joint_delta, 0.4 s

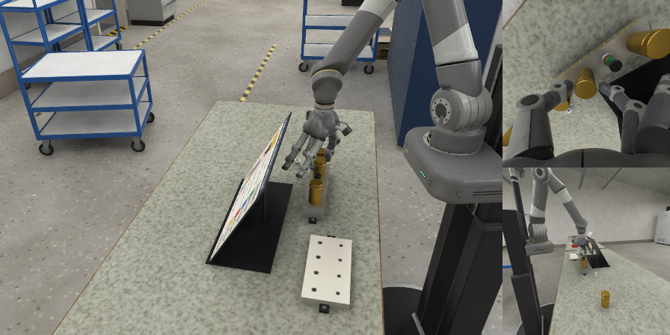R joints 73 24 51 136 -45 39 -41, 389 -158 119, 0 0 -100, 79 61 0, 46, tips 0 -36 176, 30 125 157, 0 33 178, -30 124 157. Torso joints 856. Base. Camera 652 1032 854, -3 -84 -54, -100 4 -2

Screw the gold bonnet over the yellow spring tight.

R506503507500493503460501t500500500i500500500m500500500r500500500 B500500500
